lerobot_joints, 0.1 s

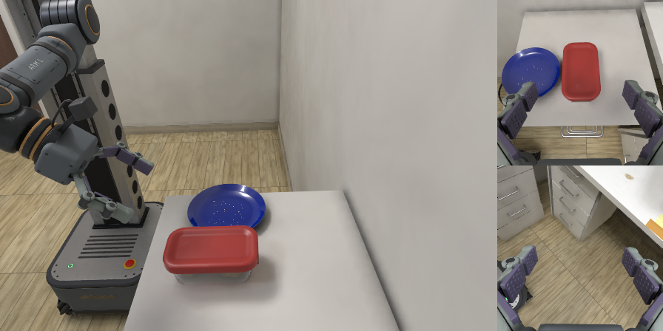R joints -27 50 109 79 -31 123, 453 -277 225, 62 47 -63, 70 -70 16, 106. L joints 26 3 58 -48 -85 93, 549 422 196, 0 78 -63, 100 0 0, 106. Torso joints 855. Camera 947 600 509, -83 -1 -56, 1 100 -3
{"right_j1.pos": -27.4, "right_j2.pos": 50.2, "right_j3.pos": 109.4, "right_j4.pos": 79.0, "right_j5.pos": -31.5, "right_j6.pos": 123.3, "right_grip.pos": 100, "left_j1.pos": 26.5, "left_j2.pos": 3.4, "left_j3.pos": 58.3, "left_j4.pos": -48.2, "left_j5.pos": -85.3, "left_j6.pos": 92.9, "left_grip.pos": 100, "t1.pos": 854.8}

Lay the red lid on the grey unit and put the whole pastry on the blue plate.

{"right_j1.pos": -27.0, "right_j2.pos": 48.9, "right_j3.pos": 108.6, "right_j4.pos": 78.8, "right_j5.pos": -32.2, "right_j6.pos": 122.2, "right_grip.pos": 100, "left_j1.pos": 26.4, "left_j2.pos": 3.4, "left_j3.pos": 57.8, "left_j4.pos": -48.2, "left_j5.pos": -84.9, "left_j6.pos": 93.3, "left_grip.pos": 100, "t1.pos": 830.2}
